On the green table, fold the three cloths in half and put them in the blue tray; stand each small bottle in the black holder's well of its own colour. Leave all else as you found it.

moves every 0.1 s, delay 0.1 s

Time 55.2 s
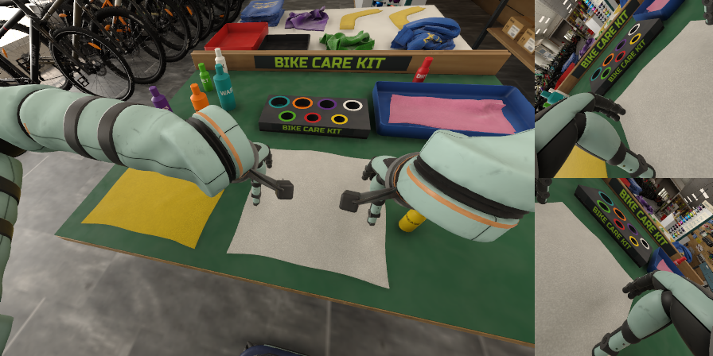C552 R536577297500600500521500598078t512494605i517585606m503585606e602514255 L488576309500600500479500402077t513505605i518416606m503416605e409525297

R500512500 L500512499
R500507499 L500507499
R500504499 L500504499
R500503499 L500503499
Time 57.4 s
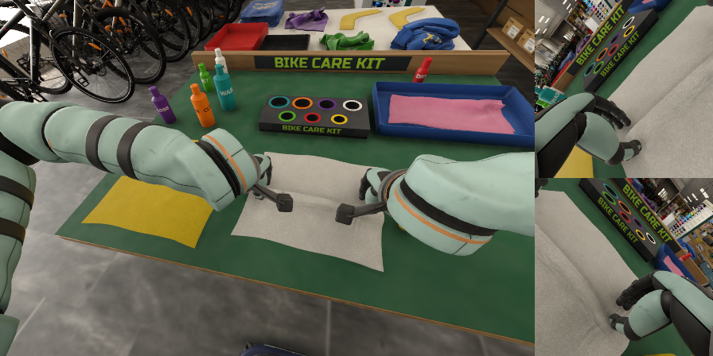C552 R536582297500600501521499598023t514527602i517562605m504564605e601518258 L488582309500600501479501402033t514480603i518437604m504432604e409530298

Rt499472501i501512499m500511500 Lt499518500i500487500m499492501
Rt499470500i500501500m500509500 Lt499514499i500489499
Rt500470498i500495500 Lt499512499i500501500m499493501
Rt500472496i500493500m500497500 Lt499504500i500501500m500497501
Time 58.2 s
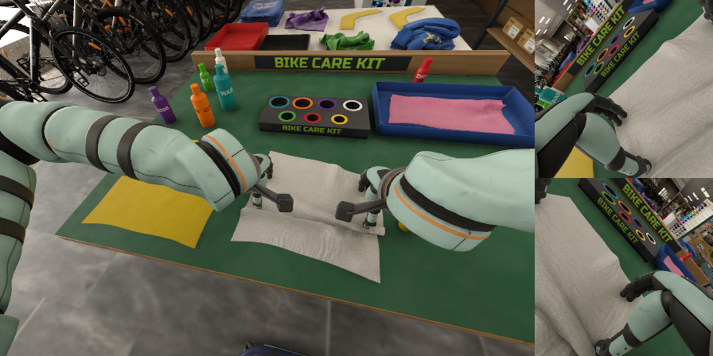C552 R536582298500600500522500598065t512497603i518574605m504577605e601518258 L488582309500600501479501402058t512497604i518425606m504428605e409530298

Rt503542492i499478496m500488499 Lt502473494i500517498m500510499
Rt503537490i499482496m500487499 Lt501490498m500509500
Rt502522492i500487496m500485498 Lt500498500i500513498m500506500
Rt498474506i501519504m500500502 Lt499510503i500507499m500498501
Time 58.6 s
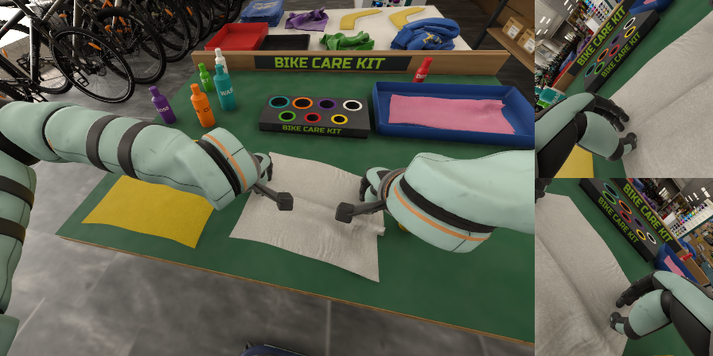C552 R536582297500600500521500598010t515536599i517550602m504568604e601518257 L488582309500600501479501402017t514466600i518432605m504441604e409530298

Lt498520504i500501500m500491501
Rm500503502 Lt498522503i500498500m500489501
Rt499486501i500512501m500502502 Lm500491501
R500503500t500489500i500509500 Lt500514501m500493501
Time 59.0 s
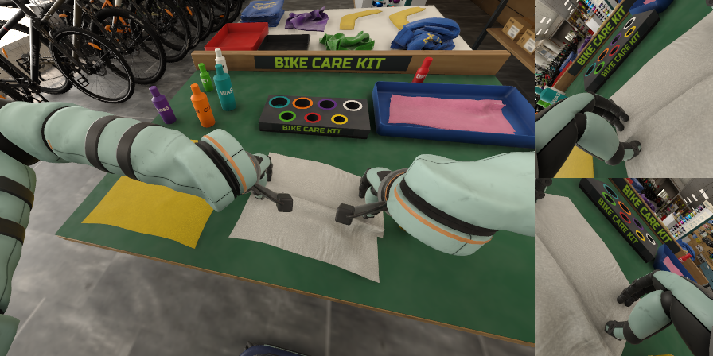C552 R536582297500600501521499598034t513518604i518563605m504568605e601518258 L488582309500600501479501402033t513478603i518431605m504436605e409530298

R500499500500500500500t500489500i500507500 L500499500500500500500t500514501m500494501
Rt500490500m500502501 Lt500513501i500501501
Rt500497500i500499500 Lt500511500
R500500499t500502500i500497500m500503500 Li500501500m500497500
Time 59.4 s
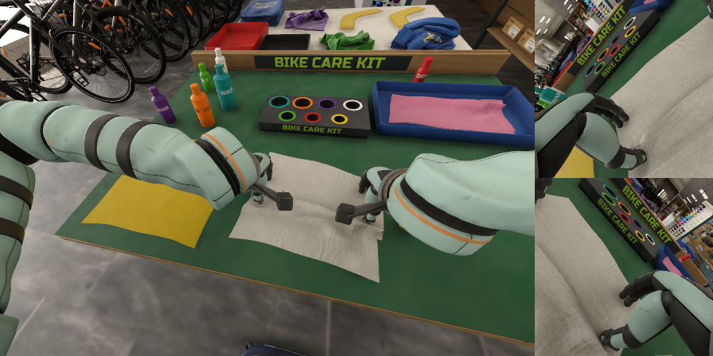C552 R536582297500600501521499598050t513507604i518572606m504567606e601517257 L488582309500600501479501402046t513489604i518431605m504431605e409530298

Rt500504500
Rm500503500 Lt500495500i500502499m500501500
Rt500499500i500502500m500506500 Lt500492500i500502500
R500501500m499507500 L500501500t500494500i499500500m500501500
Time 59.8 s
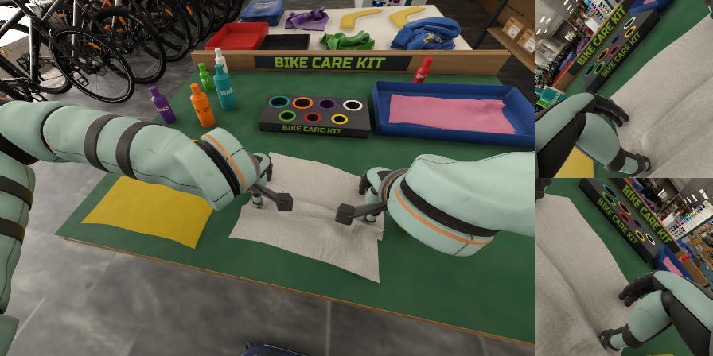C552 R536582297500600501521499598047t513509604i518569606m504568605e601518257 L488582309500600501479501402052t513496604i518432605m504430605e409530298

R500501501 L500502500t500498500i500497500m500499500
R501502503499499500500m500505500 L500503501t500500501i500496500
R501503506 L501503503499499500500
R502503510499499500500m500503501 L502503505
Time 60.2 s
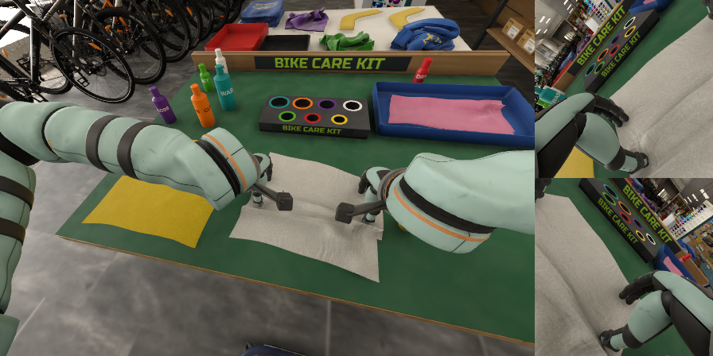C552 R536582298500600500521499598051t513507604i518570606m503572605e601518258 L488582309500600501479501402050t513493604i518430605m504430605e409530298

R503503513499498500500 L502503506500499501500t501499500m500498501
R503503514i501506500m500502501 L501503507t501501500i500500501m500499501
R503503513500498501500t500501500i501507500 L501503508500498500500t501495500i500502500m500501500
R503503513i501508500 L502503508t501488500i500505500m500503500
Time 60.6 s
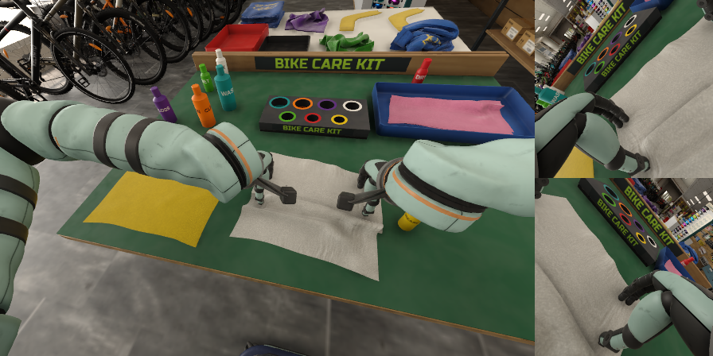C552 R537582303500600500519500598049t513506604i517566605m503570605e602519258 L489582312500600500480500402051t512496605i517433605m504432605e410531299

R503503514499498500500i501508500m500506501 L502503508500498500500i500503500
R503503514499498500500t500502500i500506500 L501503508t501490499i500499500
R503503513500498500500t500502500i500506500m500507501 L501503508
R503503513500498500500m500508501 L501503507501498500500t501493500m500500501
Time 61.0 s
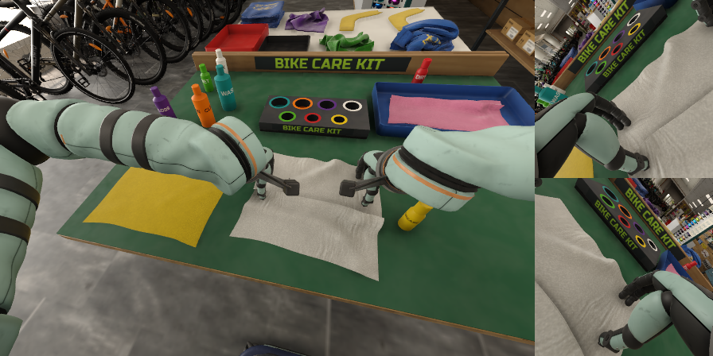C552 R538582308500600500516500599050t513506604i518570605m503569605e602520258 L489582314500600500482500402044t512494605i517441605m504436604e411531300

R503503513499498500500 L502503507i500498501m500500501
R503503513499498500500t500503500 L502503508t501494500i500498501
R503503513499498500500m501508501 L502503508500498500500t502493500i500497501
R503503514500498500500 L501503508t501494500
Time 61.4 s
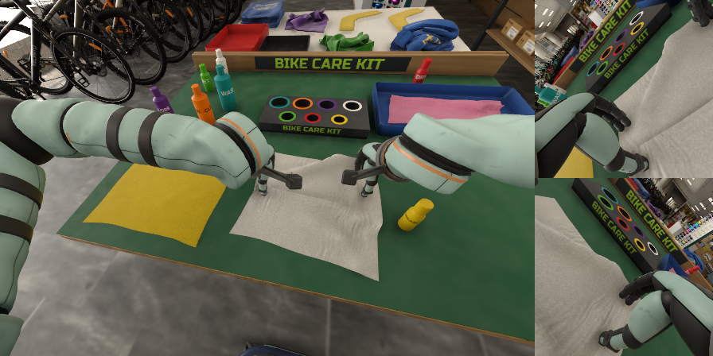C552 R539582313500600500513500599051t513507604i518572605m503570605e602521259 L490582317500600500484500401042t511495604i517442604m504439604e412531300

R503503514500498500500 L501503508
R503503513499498500500 L501503508501498500500t501495500m500498501
R503501511m500507502 L501501507
R502496507500501501500t500501501i499502500m499508502 L501496504500500500500
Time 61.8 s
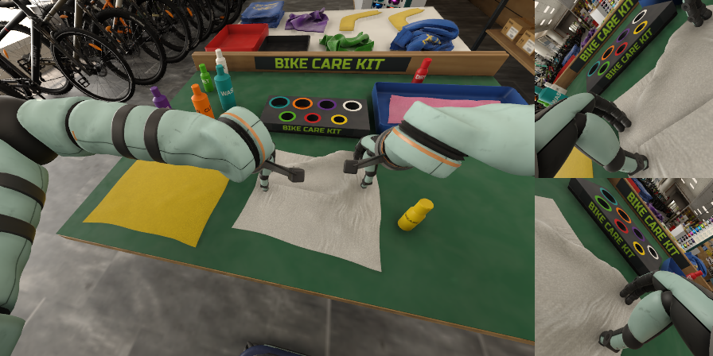C552 R540582318500600500510500599052t513508604i518573605m504571605e602522259 L491582319500600500486500401041t511495604i517442604m504439604e413532300

R501490503500502501500i499501500 L501490502500502500500
R500486499500503500500t500499500i500497500 L500485500t501497500i500499500
R499485497i500496500m500497499 L499485497501501500500t501500500i500493500m500493500
R499488497500502500500m500494499 L499488497t500503500i500491500m500491500
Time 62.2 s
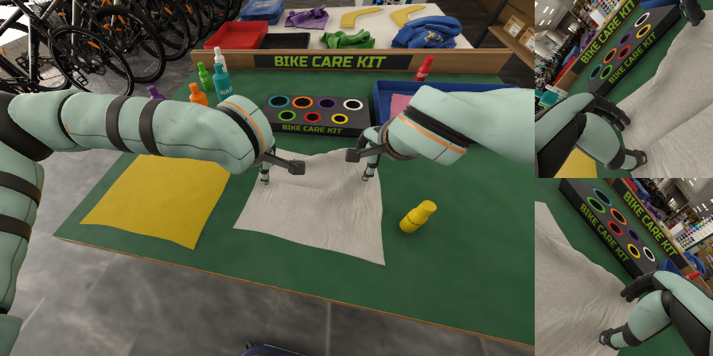C553 R540579318500600500512500599055t513508605i517575605m503578607e601520257 L491579319500600500485500401039t512489604i517438605m504438605e412529298

R500493499m500494499 L500493499500501500500
R500497500 L500497500
hold
hold
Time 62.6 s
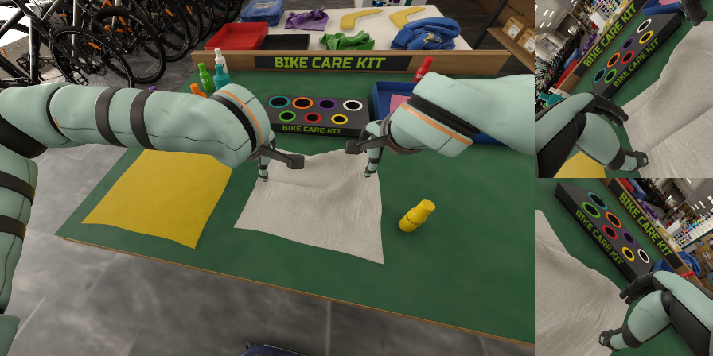C552 R540576319500600500514500599051t513508604i517572605m503572606e601518258 L491576319500600500484500401050t513492604i517429605m504429605e412528298

hold
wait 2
R500500500
hold
R500500500
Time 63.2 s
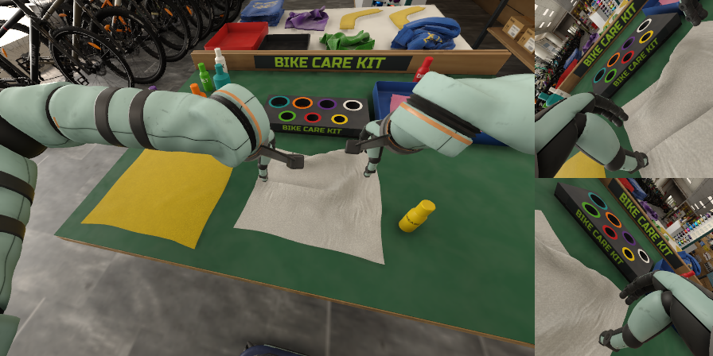C552 R540576319500600500514500599051t513508604i517572605m503572606e601518258 L491576319500600500484500401051t512492604i517429605m504429605e412528298

hold
R500499499
Rt500499500i500501500m500501500 Lt500501500
R500499497 L500499498500501500500
R499499494500501500500t500498500i500502500m500502500 L500499497i500499500m500499500
R498499490500502500500t500496500i500503500m500503500 L501499496500502500500t500501500
